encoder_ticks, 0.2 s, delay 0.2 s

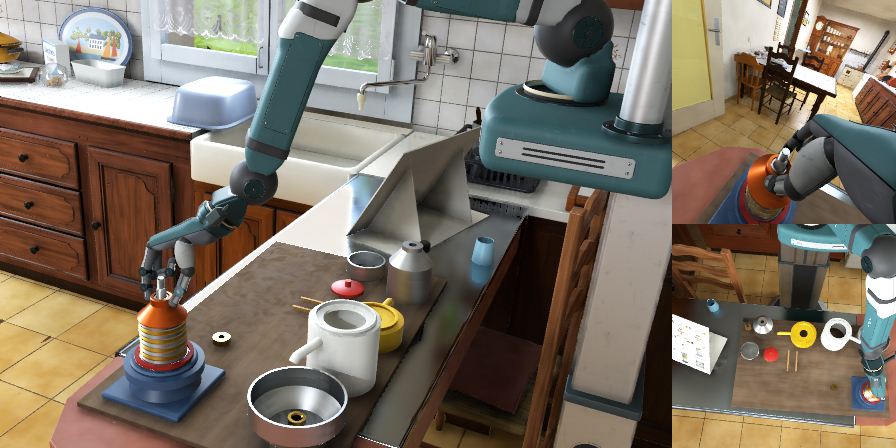R joints -31 72 90 -25 36, 580 349 185, -2 40 -91, 100 5 0, 18, tips 16 24 124, 16 68 126, 7 45 63. Torso joints 980. Camera -49 1162 750, 35 -85 -39, -91 -40 6
1696,2862,3075,1767,2463,18,16,24,124,16,68,126,7,45,63,980

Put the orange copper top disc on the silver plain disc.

1695,2862,3075,1768,2463,27,15,16,124,16,76,126,7,44,66,980
